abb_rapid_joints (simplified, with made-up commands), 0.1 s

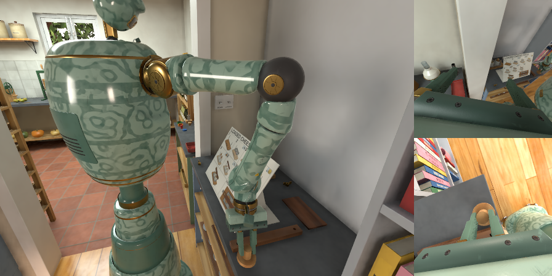R joints 11 96 -94 115 41 -41 31, 6 -530 73, -23 -20 -95, -66 75 0, 25. L joints 60 71 -26 101 -82 85 -67, 464 300 571, 40 -80 -45, -91 -40 -10, 110. Torso joints 467. Base. Camera -392 -657 593, 77 51 -38, 55 -83 -1
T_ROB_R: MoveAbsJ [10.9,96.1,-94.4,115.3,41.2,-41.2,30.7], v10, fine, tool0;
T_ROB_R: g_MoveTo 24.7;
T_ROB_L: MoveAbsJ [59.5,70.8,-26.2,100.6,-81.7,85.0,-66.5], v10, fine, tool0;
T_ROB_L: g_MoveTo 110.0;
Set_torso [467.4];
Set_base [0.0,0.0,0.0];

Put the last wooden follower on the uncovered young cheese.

T_ROB_R: MoveAbsJ [12.2,94.2,-91.5,123.5,42.0,-53.9,33.4], v400, fine, tool0;
T_ROB_R: g_MoveTo 19.0;
Set_base [0.0,-0.1,0.0];
